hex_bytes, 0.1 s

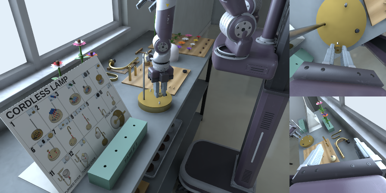R 0 299 1394, -63 49 -61, -69 1 72, 94. L 65 534 841, 0 100 0, 94 0 34, 22. Base. Camera 1421, 0 55 84, 100 0 0

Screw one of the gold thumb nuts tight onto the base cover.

800800800800800800001800800800800800800D1F800800800
